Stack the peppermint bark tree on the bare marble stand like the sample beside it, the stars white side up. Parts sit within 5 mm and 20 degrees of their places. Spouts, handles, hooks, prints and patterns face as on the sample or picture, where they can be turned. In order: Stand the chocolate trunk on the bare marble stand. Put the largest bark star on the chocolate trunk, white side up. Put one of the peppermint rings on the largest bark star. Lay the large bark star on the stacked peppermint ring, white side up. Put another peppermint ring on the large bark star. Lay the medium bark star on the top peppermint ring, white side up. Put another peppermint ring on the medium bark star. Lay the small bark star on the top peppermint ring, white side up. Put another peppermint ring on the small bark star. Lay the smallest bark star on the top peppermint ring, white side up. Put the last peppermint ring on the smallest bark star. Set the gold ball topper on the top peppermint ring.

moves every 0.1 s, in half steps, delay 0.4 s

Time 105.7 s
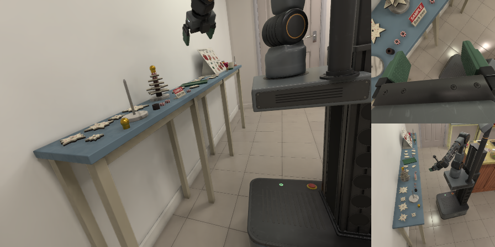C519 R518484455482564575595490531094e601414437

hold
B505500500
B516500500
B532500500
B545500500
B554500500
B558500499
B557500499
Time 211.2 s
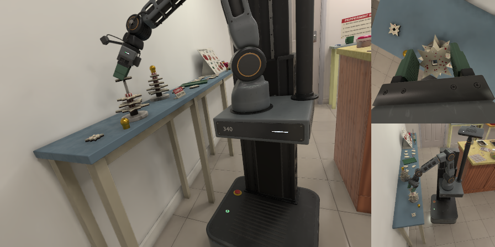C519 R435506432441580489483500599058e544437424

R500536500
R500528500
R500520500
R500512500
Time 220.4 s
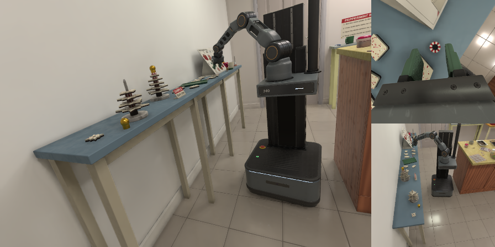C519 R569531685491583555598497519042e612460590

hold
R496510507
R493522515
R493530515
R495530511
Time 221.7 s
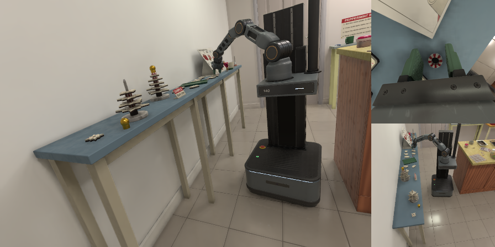C519 R568543692491585552599500517042e609468596

hold
hold
R500500500500500500482
hold
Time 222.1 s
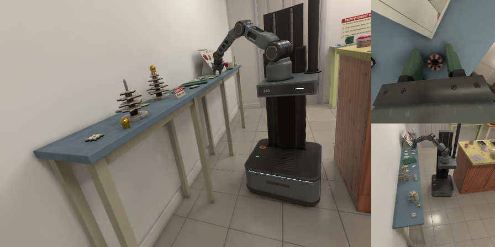C519 R568545692491585552599500517042e609469597

hold
hold
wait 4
R501500498500500500497
hold
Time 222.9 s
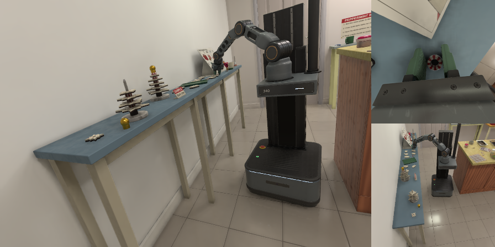C519 R568546692491585552599500517030e609469597

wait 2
R501494496
R503486490
R510462480
R516440469
R520424460
R520424456
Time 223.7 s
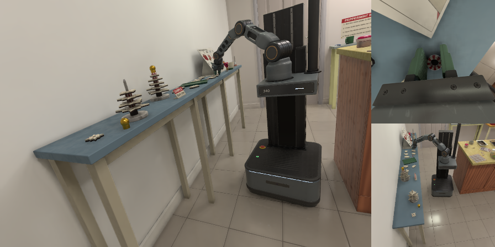C519 R569545691491585552599500517026e609468596

R516440467
R510464480
R504488493
hold
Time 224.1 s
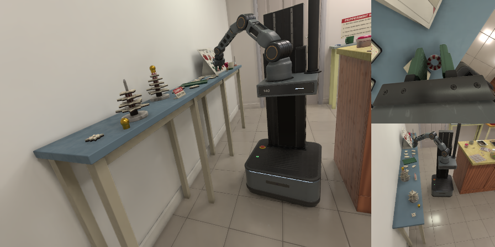C519 R571534685491585552598500517026e612460590

hold
hold
B502500500
R500498500 B508500500
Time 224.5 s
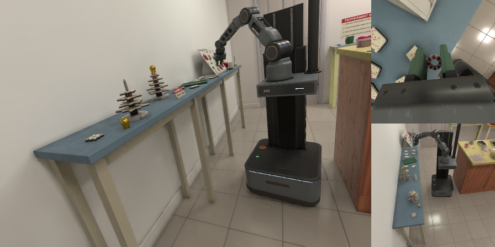C519 R574526680491585552599500517026e615454584

B518500500
B528500500
B537500500
B545500499
B552500499
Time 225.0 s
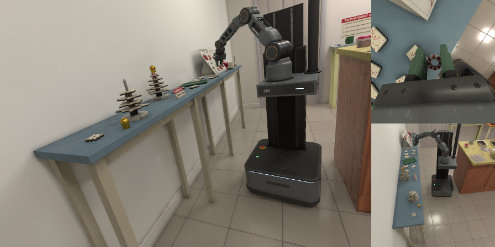C519 R573526680491585552599500517026e615454583

R499500498 B558500499
B564500499
B567500499
B570500499
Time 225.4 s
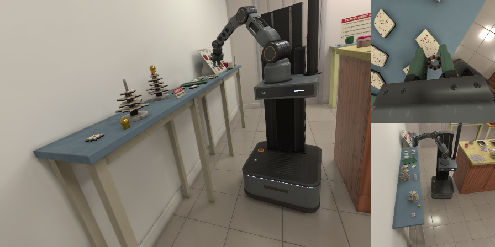C519 R565525668491585552599500517026e606454571

B572500498
B571500498
B569500499
B566500499
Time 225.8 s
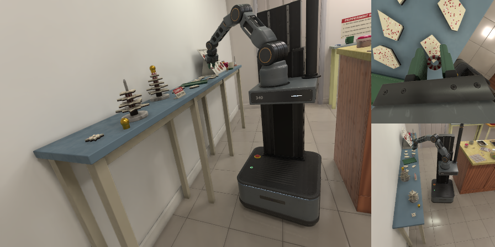C519 R550525646491585552599500517026e591454550

B563500499
B557500499
B550500499
B543500499
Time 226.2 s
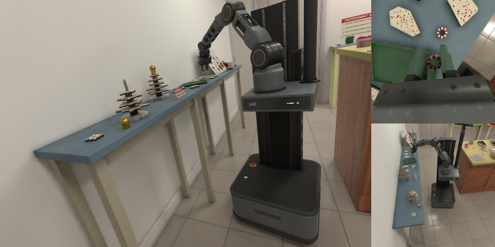C519 R535525625491585552599500517026e574454525

B535500499
B526500500
B516500500
hold
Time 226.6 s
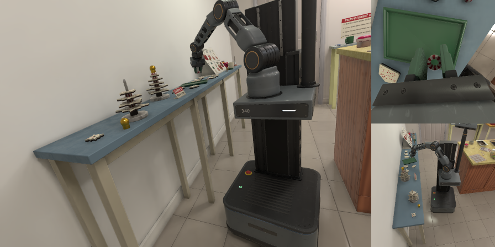C519 R519525602492585552599500516026e560454505

hold
hold
R499494496 B501500500
R495488488
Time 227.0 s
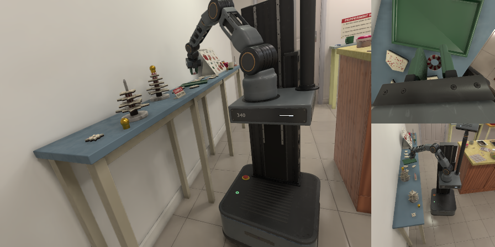C519 R512525593492585552599500516026e553454496

R486480464500496500500
R474478440500492500500
R462478418500490500500
R456482403500488500500
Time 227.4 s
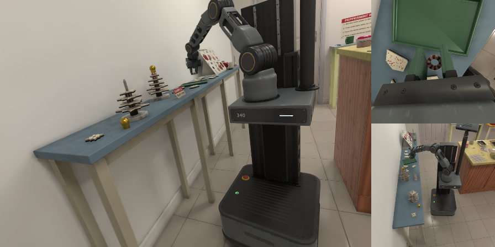C519 R512525592492585552599500516026e553453495

R453486398500486500500
R454488396500482500500
R452490398498480499500
R452490396498480499500
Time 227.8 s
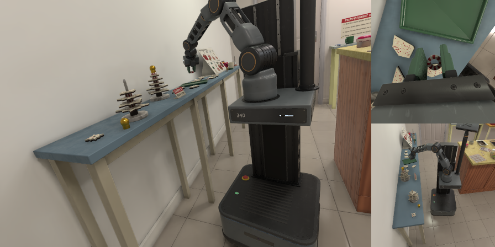C519 R507521581489585552598500521026e554448487

R452490398498478499500
R452490398500476500500
R450490397500476500500
R448488396498474499500
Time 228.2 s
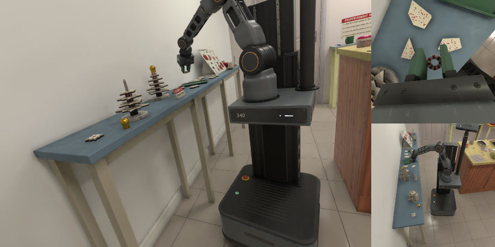C519 R497518560483585551595499533026e556442475

R447486398498474501500
R448486401498474501500
R447486398500472500500
R445484398500472500500
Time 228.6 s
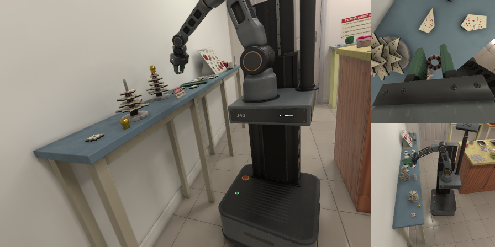C519 R487516538475584548588499547026e559439465

R447482398498472499500
R448480401498472499500
R447478400500474500500
R445478400499474502500
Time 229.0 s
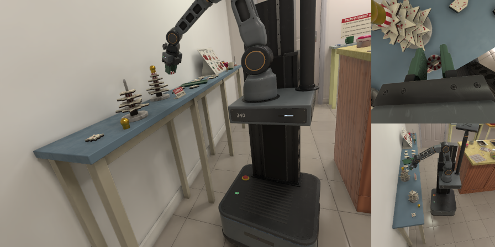C519 R476513517467585542577499563026e562438459

R445480398498474501500
R447478398498476499500
R447478400500476500500
R447480400500476500500
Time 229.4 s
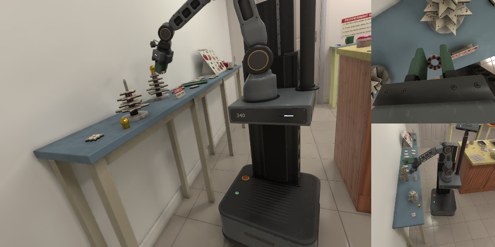C519 R467509499460585535565499576026e562438456

R447482400498478499500
R447482398498480501500
R447484398499480502500
R450488401500480500500
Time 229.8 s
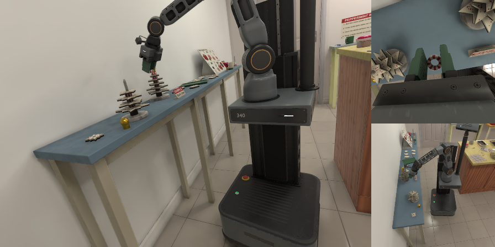C519 R454504475454585527549499587026e558438454

R453498406500482500500
R458506416499486502500
R473514446499490502500
R487516475
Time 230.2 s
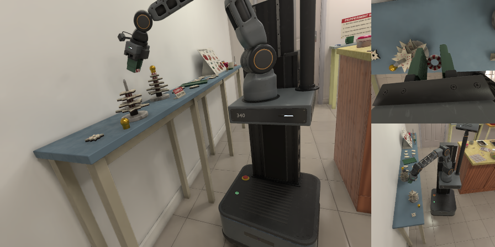C519 R444501457451585520537500593026e550441450

hold
hold
hold
hold
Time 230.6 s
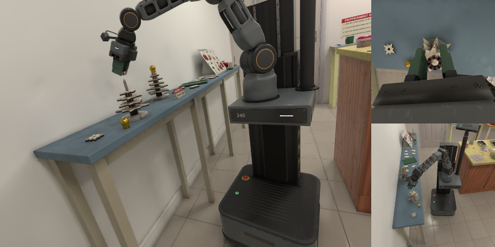C519 R435501438449585514526499597026e542444446

hold
R501500498
R501502496
R504502495
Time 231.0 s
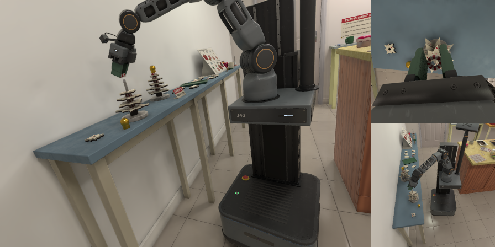C519 R434503437448585514525500597026e541445445

R504502495
R504502495500498500500
R504502495
R504502495
R504502493
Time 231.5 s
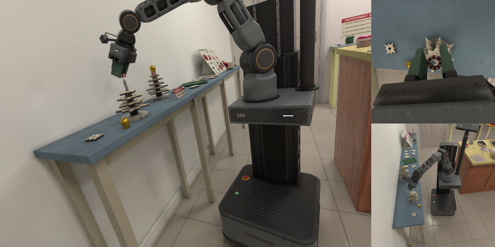C519 R434503436448585514525500597026e541445445

R502506494
R501512498
R500516500
R500518500
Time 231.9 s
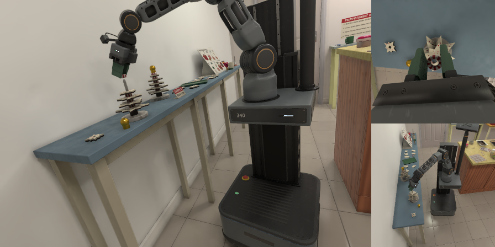C519 R435503435448585513524500597026e542444445

R500524500
R500532500
R500536500
R500534500
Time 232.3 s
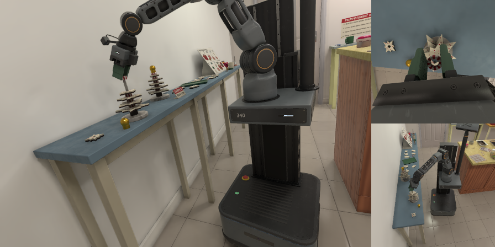C519 R435505434448585513524499597026e542444445

R500528500
R502520501
R500512500
R500504500
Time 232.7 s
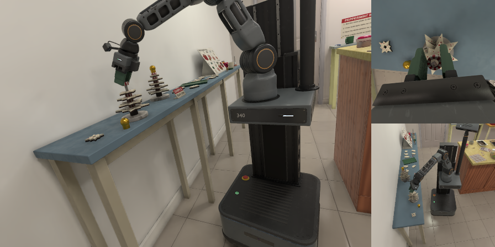C519 R435512434448585513524499597026e540445444

hold
hold
R500498500500500500532
hold
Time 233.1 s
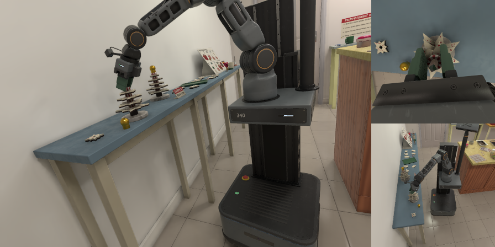C519 R435516434448585513524499597026e539446444

R500496500
R500496500
R502490499
R502480499
R496456499
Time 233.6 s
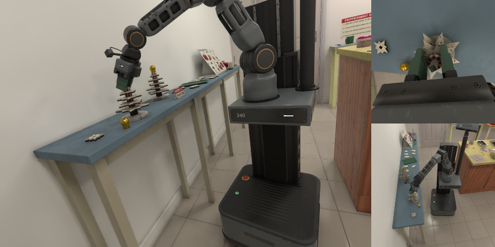C519 R435516434448585513524499597026e539446444

R489440497
R471452491
R453478482
R441514461500502500500
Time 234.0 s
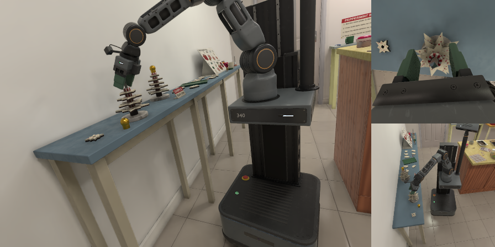C519 R436514434448585513524499597054e540445444

R441538438
R454554423
R467556415
R477554410499502502500
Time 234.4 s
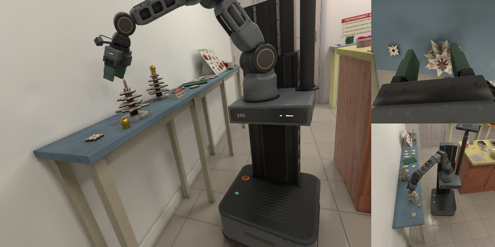C519 R428505431448585513524500597058e537447443

R482554407
R481556411
R480560415
R478566427
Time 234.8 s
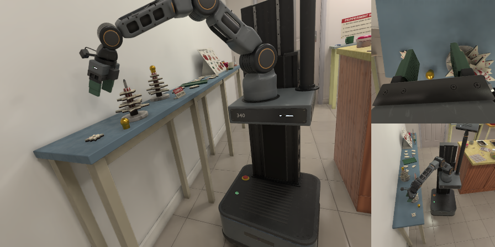C519 R419516415449585514525499597058e525457436

R480568442
R485552466
R492534485
R497512495499500502500
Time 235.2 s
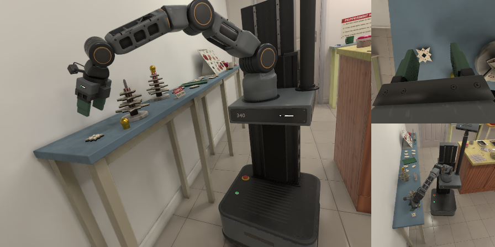C519 R415528397448584515526499597058e517469426

hold
R500500500
hold
hold
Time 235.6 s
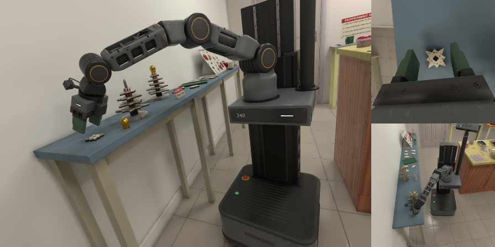C519 R412538390448584515526499597058e513480420

hold
R500510500
R499522502
R499530502
R499528502
R500524500
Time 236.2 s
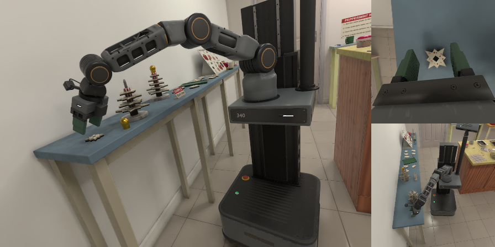C519 R412538390448584514526500597058e513480420

R500518500
R500510500
hold
hold
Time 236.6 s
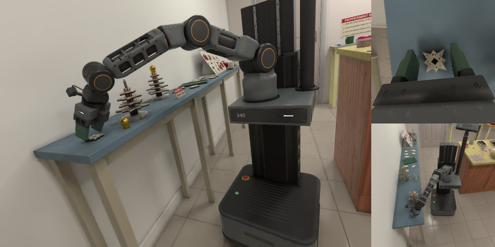C519 R412544391448584514526500597058e512482420

hold
R500500500500500500484
hold
hold
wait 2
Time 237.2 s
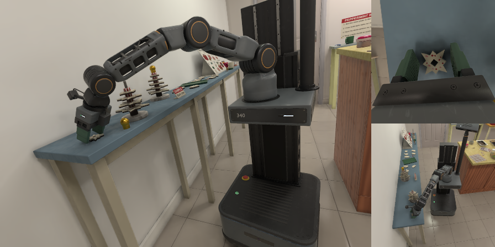C519 R412546391448584515526500597058e512483420

hold
hold
hold
R500492500
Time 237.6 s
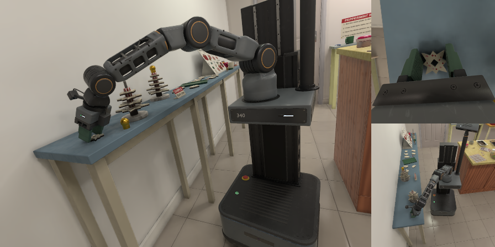C519 R412546391448584515526500597042e511483420

R502482501
R505458506500502500500
R507436511
R513416525500504500500
R522410538500508500500
R529410550500512500500
R531418557500514500500
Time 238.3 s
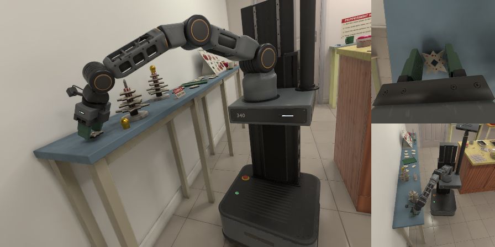C519 R412543391448584515526499597042e512481420

R532426566500516500500
R533428571500516500500
R534432575501518498500
R535438577501520498500
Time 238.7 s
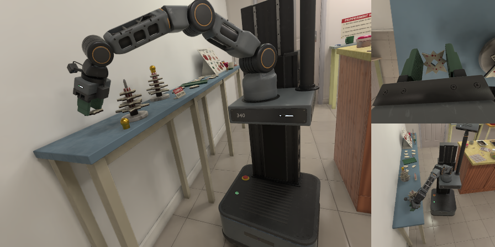C519 R417523398448584517532500595042e518469425

R537448584501522498500
R541458586500520500500
R541482579500516500500
R536506567500512500500
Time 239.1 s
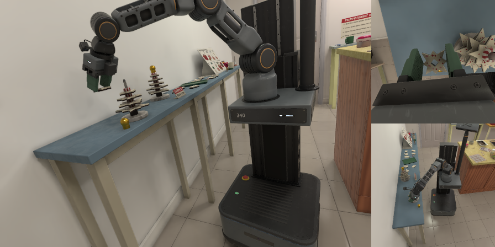C519 R424508412451584523542500591042e526457432

R524518545
R512518522
hold
R499504502
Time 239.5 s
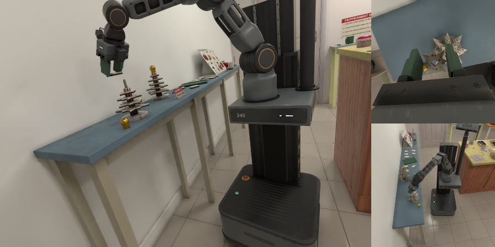C519 R431499428454584529554500584042e535449440

hold
hold
R501500498
R501504496
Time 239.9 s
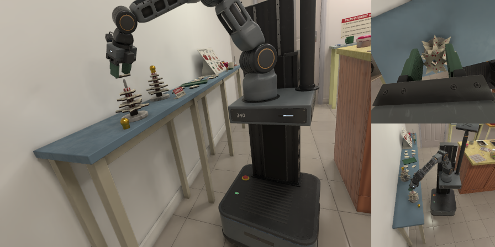C519 R436503436455584531557500582042e539446442

R502508494501502498500
R501510496
R501512498
R502514501
R500516500
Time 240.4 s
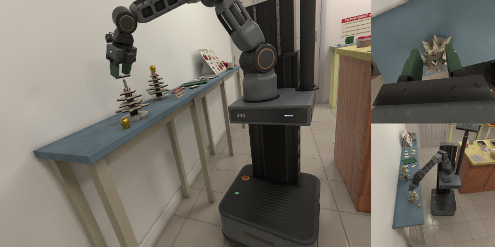C519 R436503436456584531557500582042e538446442

R500520500
R500522500
R500524500
R500522500
